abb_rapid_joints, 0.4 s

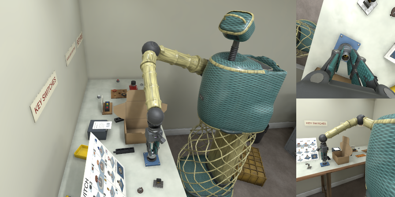R joints 112 -7 65 91 -67 -63 -11, 602 307 77, 0 0 -100, 99 15 0, 22. Torso joints 638. Base. Camera 806 1048 850, -18 -85 -50, -98 18 5
MoveAbsJ [111.6,-6.9,64.6,91.5,-66.6,-63.4,-10.6], vmax, fine, tool0;
g_MoveTo 21.8;
Set_torso [638.2];
Set_base [0.0,0.0,0.0];

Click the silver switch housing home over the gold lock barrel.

MoveAbsJ [111.6,-6.7,64.5,91.5,-66.5,-63.3,-10.7], vmax, fine, tool0;
g_MoveTo 13.9;
Set_base [-0.1,0.0,0.0];
